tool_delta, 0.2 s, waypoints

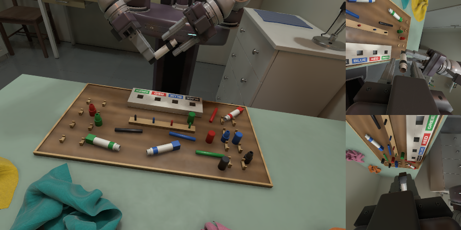R -39 250 547, 68 70 -21, 2 27 96, 20. L 22 215 556, -74 65 -15, -67 -74 9, 43. Base. Camera 465, 8 66 75, 99 -12 0

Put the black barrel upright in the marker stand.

R500500500500500500480 L500500500500500500460 B500500500
